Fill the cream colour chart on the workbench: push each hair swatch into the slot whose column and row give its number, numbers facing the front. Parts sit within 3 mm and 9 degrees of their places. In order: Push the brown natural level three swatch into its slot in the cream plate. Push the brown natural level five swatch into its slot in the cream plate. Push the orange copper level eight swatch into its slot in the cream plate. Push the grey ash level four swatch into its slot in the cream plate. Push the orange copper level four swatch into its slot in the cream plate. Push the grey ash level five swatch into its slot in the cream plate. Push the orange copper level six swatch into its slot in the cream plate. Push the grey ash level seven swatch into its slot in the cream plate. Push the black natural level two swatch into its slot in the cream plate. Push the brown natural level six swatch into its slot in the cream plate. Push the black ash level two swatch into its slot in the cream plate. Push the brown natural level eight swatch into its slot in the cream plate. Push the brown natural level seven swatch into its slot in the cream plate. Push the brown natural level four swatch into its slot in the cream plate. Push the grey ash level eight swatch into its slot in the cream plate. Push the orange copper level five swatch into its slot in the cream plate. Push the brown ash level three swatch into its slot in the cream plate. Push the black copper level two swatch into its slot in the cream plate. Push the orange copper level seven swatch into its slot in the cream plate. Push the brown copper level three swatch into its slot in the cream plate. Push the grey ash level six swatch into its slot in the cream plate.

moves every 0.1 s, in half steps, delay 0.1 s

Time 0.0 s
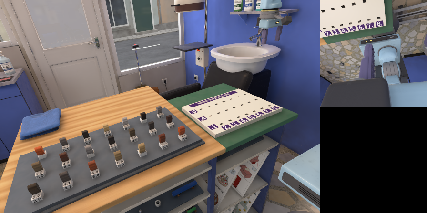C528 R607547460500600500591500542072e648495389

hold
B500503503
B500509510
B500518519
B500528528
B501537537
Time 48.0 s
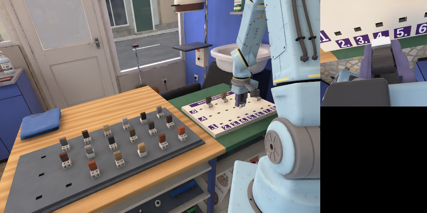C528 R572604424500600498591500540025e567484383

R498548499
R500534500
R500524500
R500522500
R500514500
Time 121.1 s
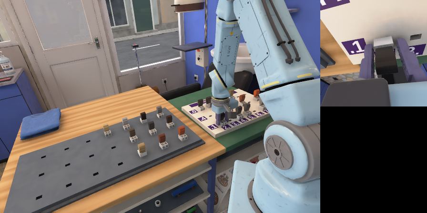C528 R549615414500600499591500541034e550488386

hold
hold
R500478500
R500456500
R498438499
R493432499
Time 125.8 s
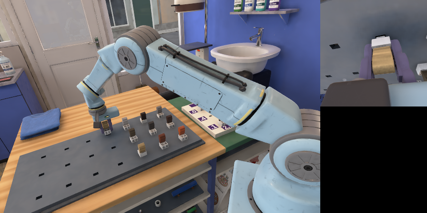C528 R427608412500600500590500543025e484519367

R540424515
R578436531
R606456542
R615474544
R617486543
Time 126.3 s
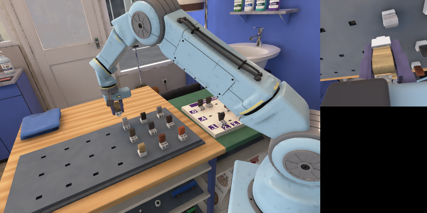C528 R449593420500600500590500543025e499502369

R617490543
R619492545
R619494545
R619496545501502498500
R619496545
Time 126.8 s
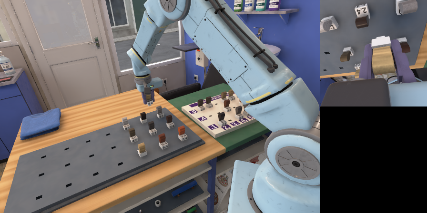C528 R481591432500600500590500543025e516493375

R619498545
R619500545
R619500545500502500500
R619500545
R617502543
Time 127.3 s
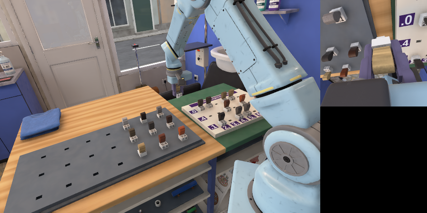C528 R514590445500600500591500542025e532490382

R616504545
R616504545
R621504546501502498500
R621504546
R617506543
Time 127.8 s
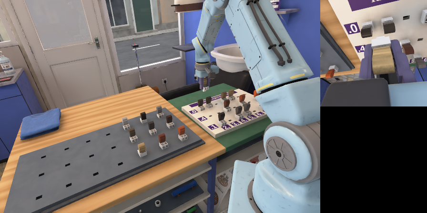C528 R547591457500600500591500541025e548492391

R617508543500502500500
R619508545
R621508546
R617510543
R615512544
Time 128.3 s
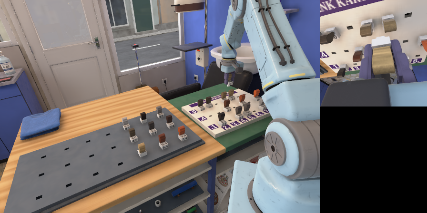C528 R579594469500600500591500541025e566501400

R610512543
R587510533
R560508522
R529504512
hold
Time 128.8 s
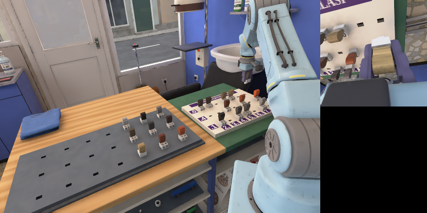C528 R600596477500600500591500541025e578511406

R500500500
hold
R500506500
R498528499
R497552500499502502500
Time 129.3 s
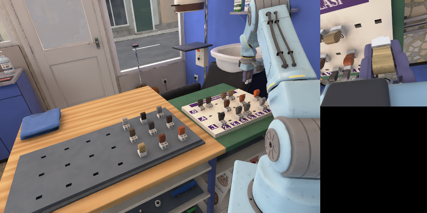C528 R599599477500600500591500541025e578512407

R499564502
R502564501
R500548500
R500532500
R500524500
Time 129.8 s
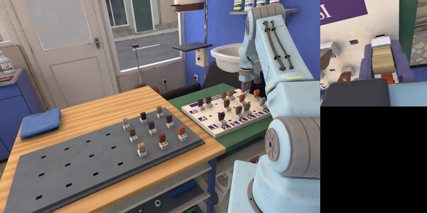C528 R599613477499600499592501540025e579520411

R500522500
R500514500
hold
hold
R498502499500500500510
R494498498500500500509
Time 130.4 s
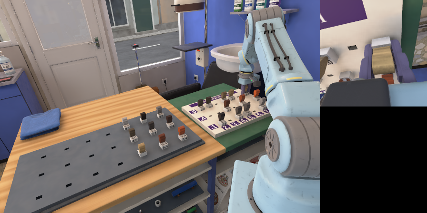C528 R599616477499600499592501540027e579521411

hold
hold
hold
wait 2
R500478500
R500454500
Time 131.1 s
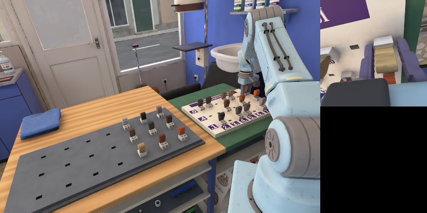C528 R598615477499600499592501540034e578519410

R500434497
R492430494
R462438471500504500500
R428454445498512499500
R409468431498530499500
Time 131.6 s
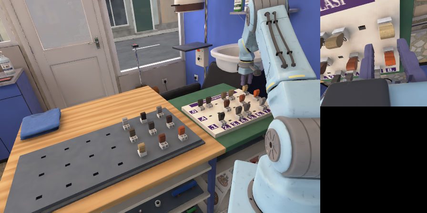C528 R593598472500600500593501537034e572505402

R404480428500550500500
R405488426499566502500
R408492429499576502500
R410496433500580500500
R409498431500580500500
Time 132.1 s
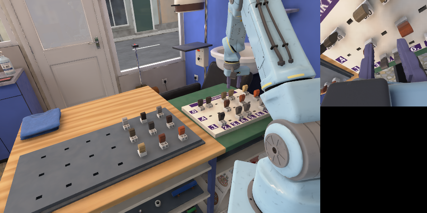C528 R568594453499600500598501482034e551490389

R410500430499580502500
R410500430499580502500
R409500431499580502500
R410502433497578500500
R412504431497580500500
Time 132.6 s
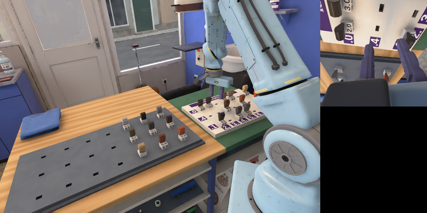C528 R543594434499600501559501419034e530485375

R410504430500580500500
R410506430500580500500
R410506430499578502500
R412506431499578502500
R410506430500580500500
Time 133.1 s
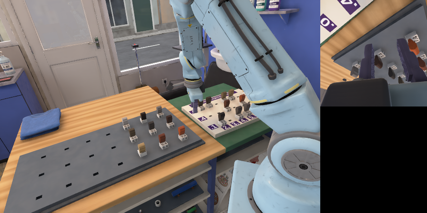C528 R519595414500600500488500401034e511485356

R410508430498580499500
R408510429497580500500e434524416
R408510429499578502500
R407510427500574500500
R405512426500558500500
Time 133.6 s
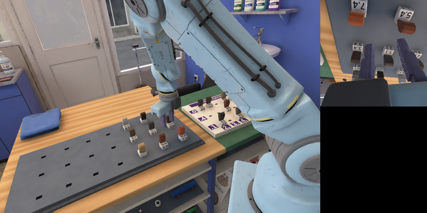C528 R494597395500600500423500436034e492493331

R412514431499538502500
R427512444499520502500
R451508462500506500500
R477504481
hold
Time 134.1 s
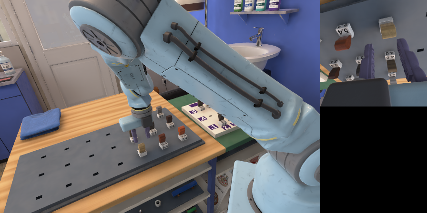C528 R475600380500600500410500457034e486499316

hold
hold
R500524500
R499550502
R499560502
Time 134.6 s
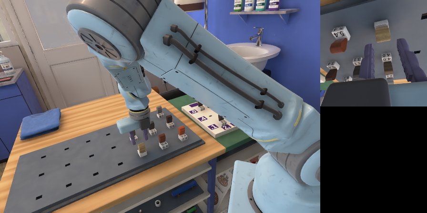C528 R475604380500600500410500457034e483502318

R500554500
R500540500
R498524499502500501466
R497510497
hold
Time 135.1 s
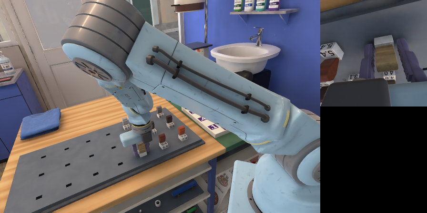C528 R474615380500600500410500457032e479508320

hold
hold
R500500500
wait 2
R500486500
R500468500
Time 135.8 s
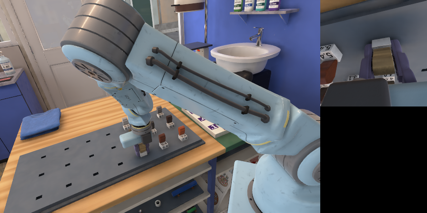C528 R474614380500600500410500457025e479507320

R500442500
R505424504
R529420524500496500500
R558432546498490499500
R581452565498472499500
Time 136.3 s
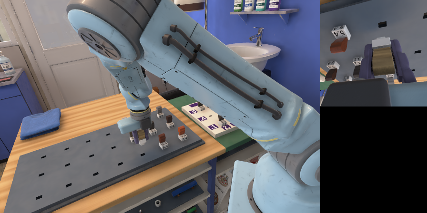C528 R478597383500600500411500454025e489495320

R590472573501450498500
R590486573501434498500
R586490569500426500500
R581494565500422500500
R581496565500420500500
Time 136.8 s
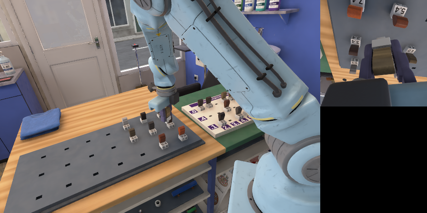C528 R502591402500600500448500414025e505484344

R580496567501422498500
R584498568501420498500
R583500566500422500500
R583500566500422500500
R581502565500422500500
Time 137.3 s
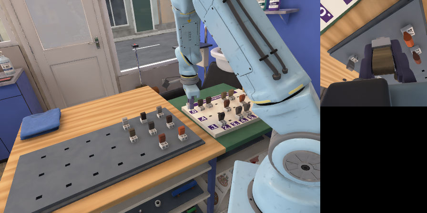C528 R525590421500600500521500402025e522482364

R581502565501422498500
R583504566501422498500
R583504566500420500500
R583504566500422500500
R583506566501420498500
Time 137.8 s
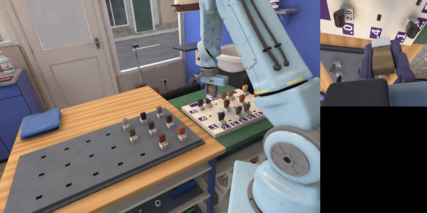C528 R547591439500600499583500443025e540486381

R581508565503422500500
R583508566500422500500
R587508568500420500500
R584510568501424498500
R587510570503440500500
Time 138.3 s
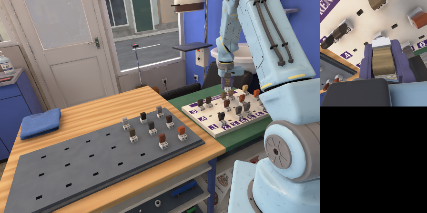C528 R570594457500600499599500515025e560495394

R586512569502458501500
R572512555500478500500
R549510538
R520504519
R508502506
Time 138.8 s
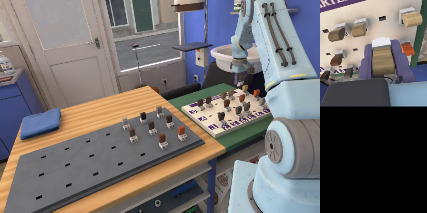C528 R588596472500600500592500540025e571506403

hold
hold
R497528503
R496554502
R496568502
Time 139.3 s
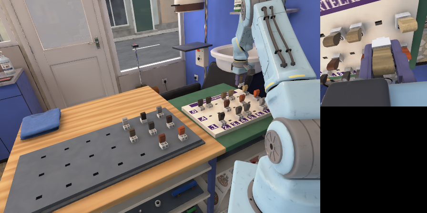C528 R588602473500600500592500540025e572509405

R500560500
R501548498500500500500
R500532500
R500524500
R500524500
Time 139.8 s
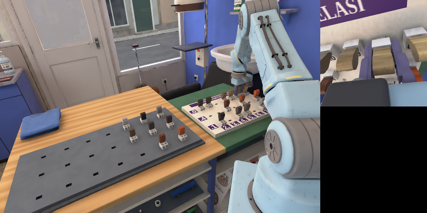C528 R588614473500600500592500540025e572515409

hold
R500504500
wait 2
R498502499500500500510
R496498499500500500509
hold
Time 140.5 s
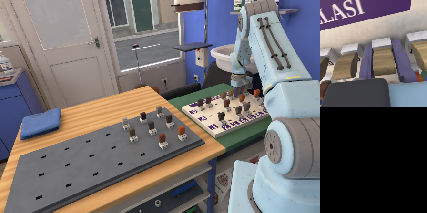C528 R588616472500600499592500540035e572515409

R498496499
hold
R500500500
hold
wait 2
R500480500
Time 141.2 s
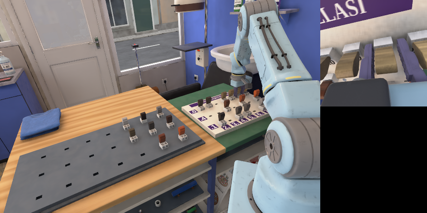C528 R588615472500600500592500540034e572515409

R500458500
R500440500
R494436498
R469440482
R439446464
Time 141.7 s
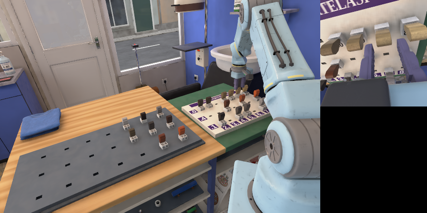C528 R585601471500600500592500540034e569506403

R412460452
R400478445
R391488440499498502500
R391490437
R392494439
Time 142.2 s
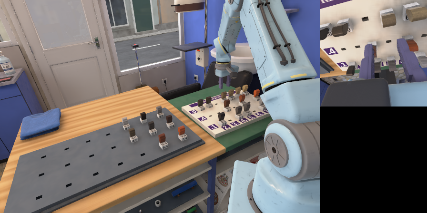C528 R558594456499600500591501541034e555492392

R389496439
R389498439500498500500
R394500440
R392502439
R393502441
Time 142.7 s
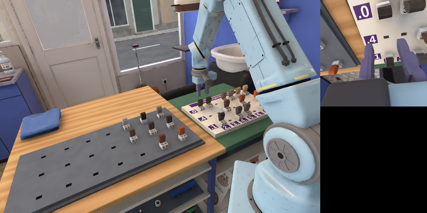C528 R529594439500600500591500541034e539486381

R389504439
R391506437500498500500
R392506439
R394506440
R392508439
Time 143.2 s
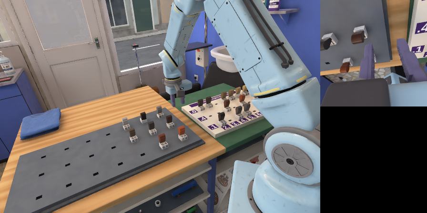C528 R499595422500600500591500542034e524485370

R393508441500498500500
R393510441
R392512439
R394512440
R403512445
